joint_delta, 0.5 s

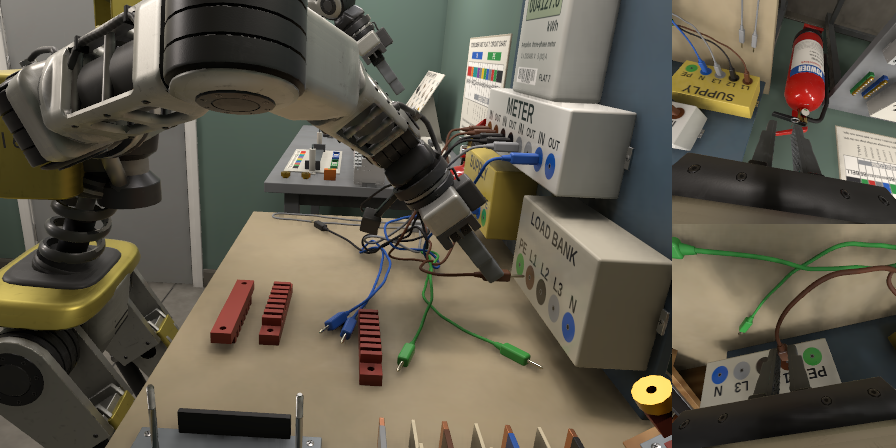R joints 114 45 -122 116 55 -62 88, 530 -192 88, 66 -5 -75, 8 100 0, 12. L joints 137 72 -111 112 89 -74 35, 483 326 266, 64 -5 -77, 8 100 0, 21. Torso joints 355. Base. Camera 306 -764 334, 5 95 -32, 100 -4 4

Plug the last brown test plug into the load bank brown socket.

R492493503470507513482488 B500500500
